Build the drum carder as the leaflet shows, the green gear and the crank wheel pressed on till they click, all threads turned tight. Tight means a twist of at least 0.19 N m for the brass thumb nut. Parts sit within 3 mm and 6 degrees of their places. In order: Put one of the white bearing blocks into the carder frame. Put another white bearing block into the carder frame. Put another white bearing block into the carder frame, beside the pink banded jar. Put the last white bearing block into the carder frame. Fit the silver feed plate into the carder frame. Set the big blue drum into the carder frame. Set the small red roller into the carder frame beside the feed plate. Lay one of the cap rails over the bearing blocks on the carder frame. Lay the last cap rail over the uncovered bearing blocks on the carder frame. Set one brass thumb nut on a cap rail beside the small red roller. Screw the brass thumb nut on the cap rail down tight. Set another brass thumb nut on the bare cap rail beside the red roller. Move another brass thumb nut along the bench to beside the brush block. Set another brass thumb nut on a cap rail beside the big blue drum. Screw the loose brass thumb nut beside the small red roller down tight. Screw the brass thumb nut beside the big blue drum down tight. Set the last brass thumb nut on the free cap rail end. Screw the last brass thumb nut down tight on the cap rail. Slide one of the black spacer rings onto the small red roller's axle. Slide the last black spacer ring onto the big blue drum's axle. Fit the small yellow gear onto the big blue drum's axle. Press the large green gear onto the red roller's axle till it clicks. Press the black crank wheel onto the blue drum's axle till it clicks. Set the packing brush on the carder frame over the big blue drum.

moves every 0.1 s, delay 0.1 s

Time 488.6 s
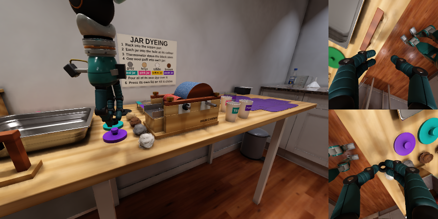C517 R466524329497599516482483597013t500482645i512511646m488513646e529434288 L406506288498600503581503442034t500526645i512475647m488475647e366452224 E491517

R520485502511472499500
R523493503512471498500e526478496
R525498504513472497500e524479494
R526500504514473496500e522481493
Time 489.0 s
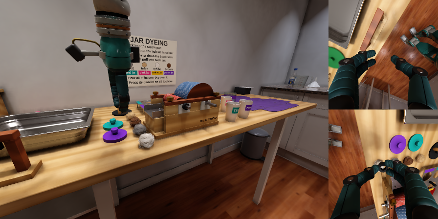C517 R474519330490595529449470581013t500482645i512511646m488513646e540424286 L406506288498600503581503442034t500526645i512475647m488475647e366452224 E491517

R527500504515473495500e522483493
R527501504515473494500e527489497
R527502503515474492500e530498503
R527502504516474491500e531503505
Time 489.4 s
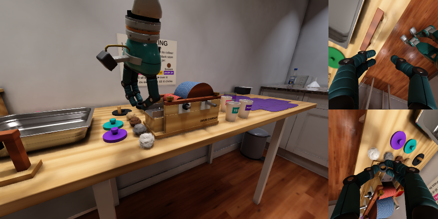C517 R486519332482588543419462545013t500482645i512511646m488513646e552420285 L406505288498600503581503442034t500526645i512475647m488475647e366451224 E491517

R527503504517475491500e535508507
R527502505518476490500e534508505
R526503505518477489500
R526503505518477488500
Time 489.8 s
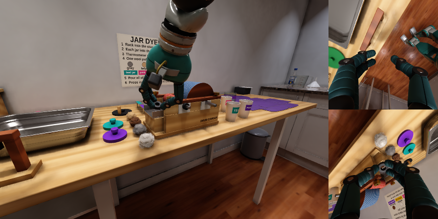C517 R497520334476579557405469503013t500482645i512511646m488513646e566422287 L406506287498600503581503442034t500526645i512475647m488475647e366451224 E491517

R526505504518478486500e532515505
R526504505519479486500e538522506
R527505505520480486500e538524505
R527504505521481485500e538525502
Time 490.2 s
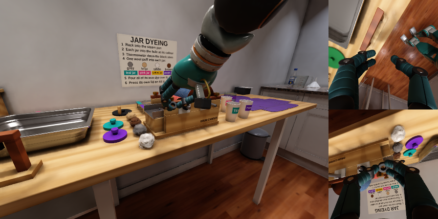C517 R508521336470567568406492467013t500482645i512511646m488513646e581430288 L406506288498600503581503442034t500526645i512475647m488475647e366452224 E491517

R526505505521481484500m500491496e539529500
R525503505521483483500e536527497
R526505505521484483500e536530494
R526504505522485482500e534528492
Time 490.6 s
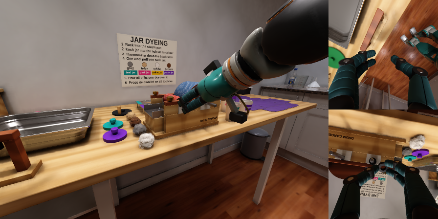C517 R519523338465553577421528446013t500482645i512511646m488513646e597442287 L406506288498600503581503442034t500526645i512475647m488475647e366451224 E491517

R527504505522486481500e532526489
R527506504522487481500e530526488
R526504505522489481500e527524487
R526505505522490480500e525524486
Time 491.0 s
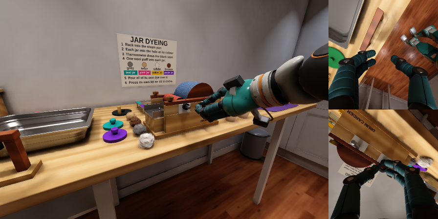C517 R532525340461535585449569448013t500482645i512511646m488513646e609453282 L406506288498600503581503442034t500526645i512475647m488475647e366452224 E491517

R526504505523491480500e522520486
R526504505523492480500e518519487
R526505506523493479500e514516489
R525505507523494479500
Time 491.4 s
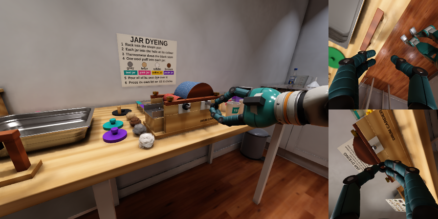C517 R544526343459518589480594472013t500482645i512511646m488513646e618461276 L406506288498600503581503442034t500526645i512475647m488475647e366452224 E491517

R520504510521496482500e506514496
R514505514517497485500e503515500
R504503516510499491500
R496501515
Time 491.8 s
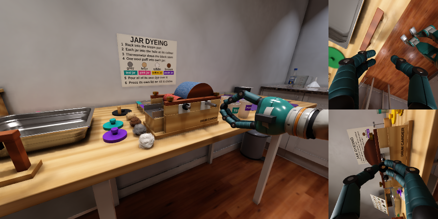C517 R550527348457506590503600495013t500482645i512511646m488513646e619466276 L406505288498600503581503442034t500526645i512475647m488475647e365451224 E491517

R495499510501500500500
R498500504
hold
hold
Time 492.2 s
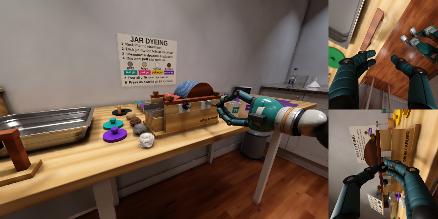C517 R548527350457505590503600496013t500482645i512511646m488513646e617466278 L406505288498600503581503442034t500526645i512475647m488475647e366451224 E491517

hold
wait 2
R498502503
R496504505
hold
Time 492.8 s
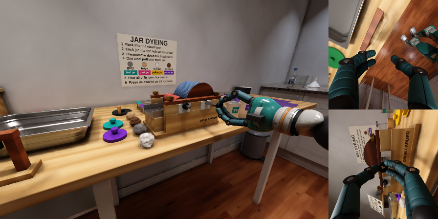C517 R547528352457505590503600496013t500482645i512511646m488513646e616467279 L406505288498600503581503442034t500526645i512475647m488475647e366451224 E491517

R499501501
hold
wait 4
R500500501
R500500502
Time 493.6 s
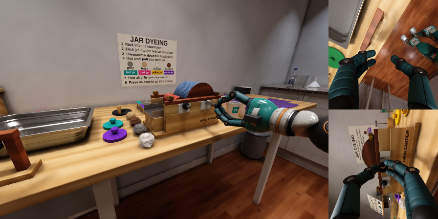C517 R547528352457505590503600496013t500482645i512511646m488513646e616467279 L406505288498600503581503442034t500526645i512475647m488475647e366451224 E491517

R500500502
R499500502
R498500503
R498500504
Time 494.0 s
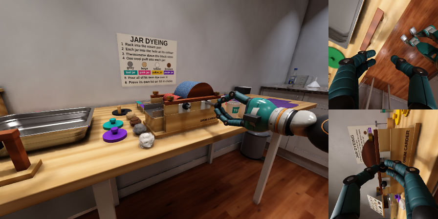C517 R547528353457505590503600496013t500482645i512511646m488513646e616468280 L406505288498600503581503442034t500526645i512475647m488475647e366451224 E491517

R498500503
hold
hold
hold
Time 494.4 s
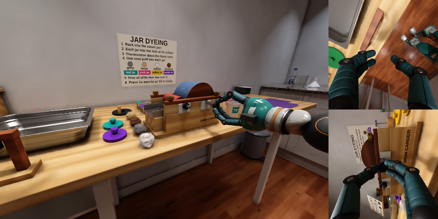C517 R546528354457505590503600496013t500482645i512511646m488513646e615468280 L406505288498600503581503442034t500526645i512475647m488475647e366451224 E491517

R497500508
R492500517
R490500521
R490500519
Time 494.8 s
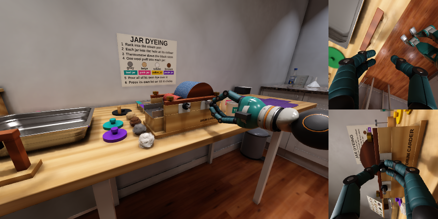C517 R543528361457505590503600496013t500482645i512511646m488513646e612469283 L406505288498600503581503442034t500526645i512475647m488475647e366451224 E491517

R493499513e490499507
R497499508
R499500504
hold
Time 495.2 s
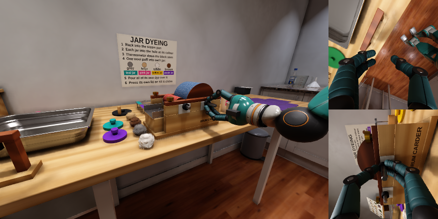C517 R542529364457505590503600496013t500482645i512511646m488513646e609469285 L406506288498600503581503442034t500526645i512475647m488475647e366452224 E491517

hold
hold
Rt500505499i500496499m500495499
Rt500499500i500499500m500499500
Rt500499500i500502500m500502500
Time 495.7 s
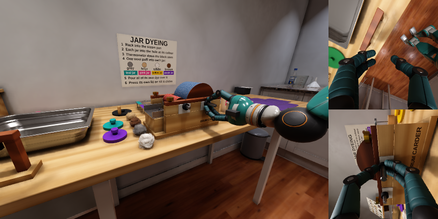C517 R542529364457505590503600496014t500482646i512511646m488514646e609469285 L406506288498600503581503442034t500526645i512475647m488475647e366452224 E491517

Rt500498500i500503500m500503500
Rt500497500i500504500m500504500
R500500499499500500500t500492500i500512500m500509500
R504499490t500491500i500514500m500511500
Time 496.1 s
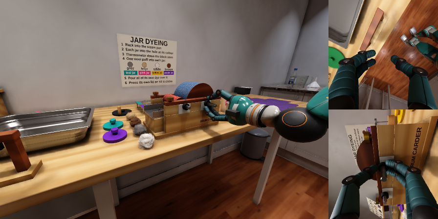C517 R542529363457505590503600495022t500477646i512516647m488518646e609469285 L406506288498600503581503442034t500526645i512475647m488475647e366452224 E491517

R511497480500499499500t500494500m500509500
R519492475498496496500i500506500
R525486476495492492500
R529478481493488487500
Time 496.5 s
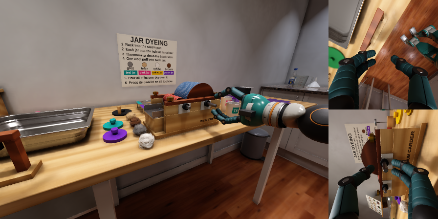C517 R549526354453511587509599492038t500472646i512527647m488527646e619463275 L406506288498600503581503442034t500526645i512475647m488475647e366452224 E491517

R530473486491487484500
R529472491490489483500
R527472494490490482500
R528471497489492481500e516491462
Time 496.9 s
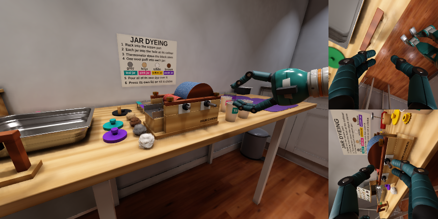C517 R561514350445536575535592482038t500472646i512527647m488527646e629451255 L406506288498600503581503442034t500526645i512475647m488475647e366452224 E491517

R532469498488495478500e513495468
R534465497486499477500
R535461497484507477500
R529470497485510481500
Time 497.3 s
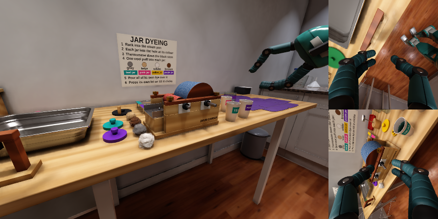C517 R576500348461566565562571465038t500472646i512527647m488527646e632448245 L406506288498600503581503442034t500526645i512475647m488475647e366452224 E491517

R516483500492507489500
hold
hold
hold
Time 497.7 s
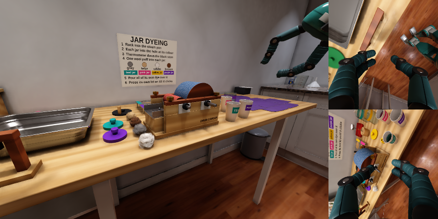C517 R581495348471573562565562457038t500471646i512527647m488527646e632446245 L406506288498600503581503442034t500526645i512475647m488475647e366452224 E491517

hold
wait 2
R500501499
hold
hold
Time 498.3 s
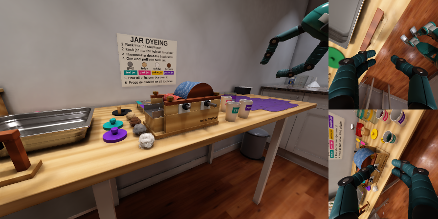C517 R580496348471573562565562457038t500471646i512527647m488527646e632446245 L406506288498600503581503442034t500526645i512475647m488475647e366452224 E491517

hold
B502500503
B512498514
B527497532
B541497548
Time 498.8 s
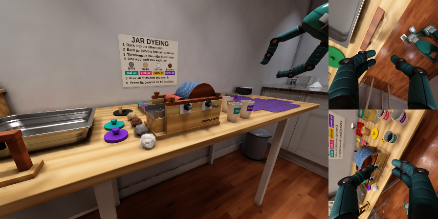C517 R581495348471573562565562457038t500472646i512527647m488527646e631447251 L406505288498600503581503442034t500526645i512475647m488475647e365452225 E491517

B550497559
B554496563
B550496559
B541497549
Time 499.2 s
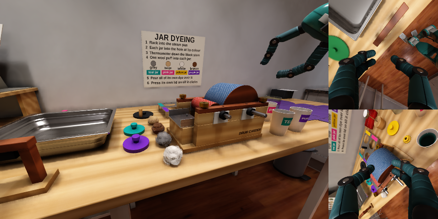C517 R580496348471573561566562457038t500471646i512527647m488527646e631446250 L406506288498600503581503442034t500526645i512475647m488475647e365451223 E491517

B528498534
B513499516
hold
hold
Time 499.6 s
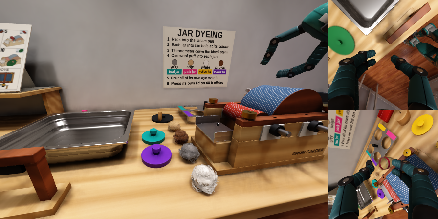C517 R580496348471574561566562456038t500471646i512527647m488527646e632446244 L406506288499600503581503442034t500526645i512475647m488475647e366451223 E491517

hold
hold
R499502503
hold
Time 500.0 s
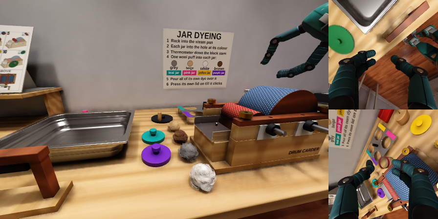C517 R580496348471573562565562457038t500471646i512527647m488527646e632446245 L406506288498600503581503442034t500526645i512475647m488475647e366452224 E491517

hold
hold
hold
E498500
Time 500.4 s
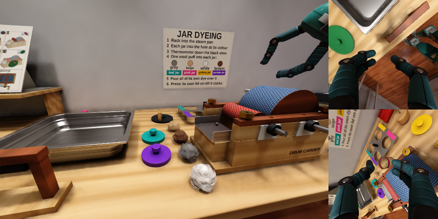C517 R580496348471573562565562457038t500471646i512527647m488527646e632446246 L406506288498600503581503442034t500526645i512475647m488475647e366452224 E491517

E483500
E455500
E422500
E396500
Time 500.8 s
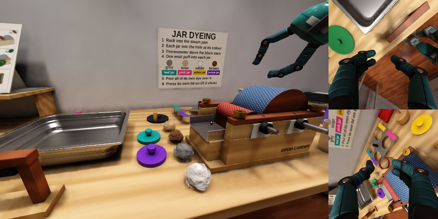C517 R562496359462573557571562467038t500471646i512527647m488527646e628446266 L399506273498600503589503455034t500526645i512475647m488475647e368452204 E483517

E387500
E398500
E428500
hold
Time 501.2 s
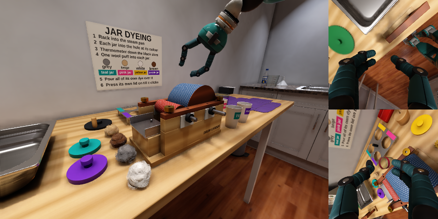C517 R502496375442573535578562500038t500471646i512527647m488527646e602446318 L391506228497600501600503497034t500526645i512475647m488475647e393452152 E457517

hold
hold
hold
hold
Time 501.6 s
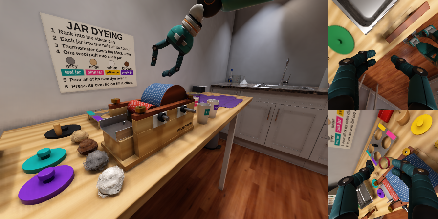C517 R494496375440573532578562505038t500471646i512527647m488527646e597446324 L392506222497600501600503502034t500526645i512475647m488475647e397452146 E454517

hold
R502500502500499498500
R513502511501493488500
R525505521501487478500
R530509525499483474500
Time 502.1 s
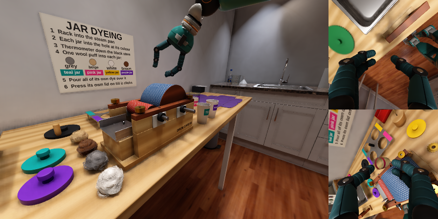C517 R500497379450582527587548513038t500471646i512527647m488527646e594446326 L392506222497600501600503502034t500526645i512475647m488475647e397452147 E454517

R530513524498481475500
R527520523497482477500
R525526521497483478500
R522531519497484480500
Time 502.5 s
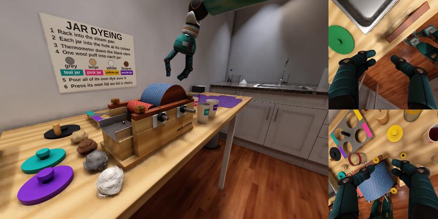C517 R513506389476596513592518536038t500471646i512527647m488527646e583446332 L392506222497600501600503502034t500526645i512475647m488475647e397452146 E454517

R519535516497486483500
R516539514496487485500e473509511
R513542511496489487500
R506545507497492490500
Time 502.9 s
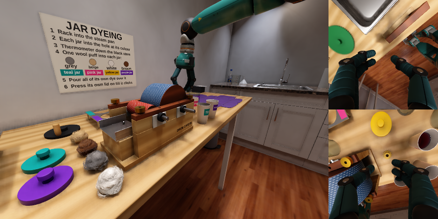C517 R521522394497600504585500553038t500471646i512527647m488527646e572451337 L392506222497600501600503502034t500526645i512475647m488475647e398452146 E454517

R502547503498495493500
R500535501
R500520501
R500509500
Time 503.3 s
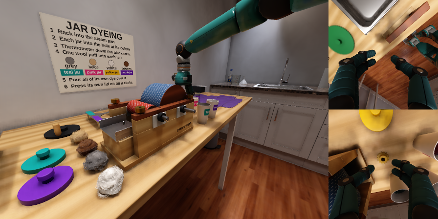C517 R522538395503600502582496557038t500471646i512527647m488527646e567457339 L392506222497600501600503502034t500526645i512475647m488475647e398452146 E454517

hold
R500501500
hold
R500500500500499500500
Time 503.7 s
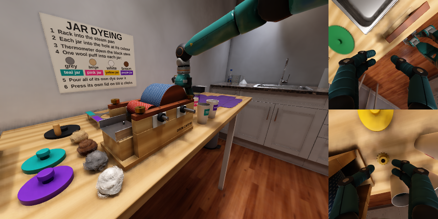C517 R522538395503600502582496557038t500471646i512527647m488527646e567457339 L392506222497600501600503502034t500526645i512475647m488475647e398452146 E454517

hold
hold
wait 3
R501499500
hold
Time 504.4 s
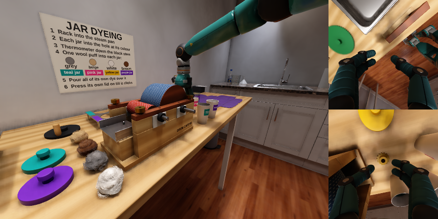C517 R522538395503600502582496557038t500471646i512527647m488527646e567457339 L392506222497600501600503502034t500526645i512475647m488475647e398452146 E454517

hold
hold
R500513500
R500525500
R501529500
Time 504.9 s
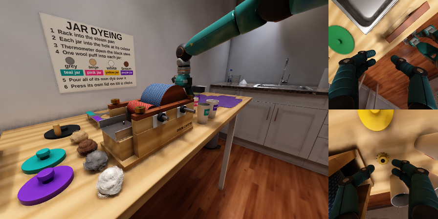C517 R522542395503600502582496557038t500471646i512527647m488527646e566460340 L392506222497600501600503502034t500526645i512475647m488475647e398452147 E454517

R500524500
R500515499
hold
R500500500
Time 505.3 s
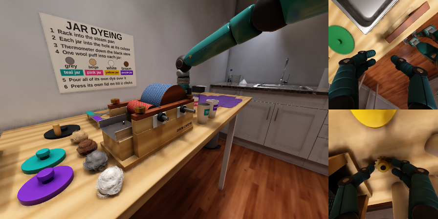C517 R522550395503600502582496558038t500471646i512527647m488527646e565463340 L392506222497600501600503502034t500526645i512475647m488475647e398452146 E454517

hold
Rt500505500i500496500m500496500
Rt500506500i500495500
Rt500506500i500495500m500496500
Rt500506500i500495500m500496500
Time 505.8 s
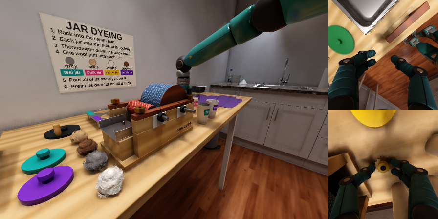C517 R522550395503600502582496558030t500477646i512523647m488524646e565463340 L392506222497600501600503502034t500526645i512475647m488475647e398452146 E454517

Rt500506500i500495500m500496500
Rt500506500i500495500m500496500
Rt500506500i500495500m500496500
Rt500506500i500495500m500496500
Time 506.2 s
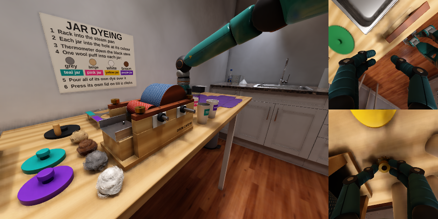C517 R522550395503600502582496558020t500482646i512519647m488520646e565463340 L392506222497600501600503502034t500526645i512475647m488475647e398452146 E454517

Rt500501499i500500499m500495500
Rt500508496i500494497m500495498
Rt500516492i500488495m500489496
Rt500520491i500485495m500487495
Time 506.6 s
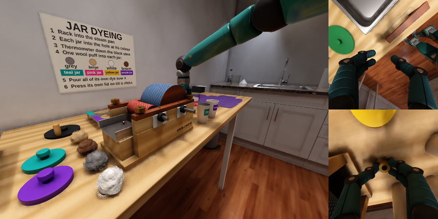C517 R522550395503600502582496558017t500484645i512517646m488518647e565463340 L392506222497600501600503502034t500526645i512475647m488475647e398452146 E454517

Rt500515494i500488497m500490497
Ri500488496m500490496
hold
hold
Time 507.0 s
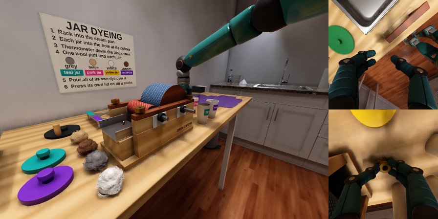C517 R522550395503600502582496558015t500485645i512517646m488518646e565463340 L392506222497600501600503502034t500526645i512475647m488475647e398452146 E454517

R500484500
R500468500500501500500e504482497
R500455500500502501500
R499450498500503501500
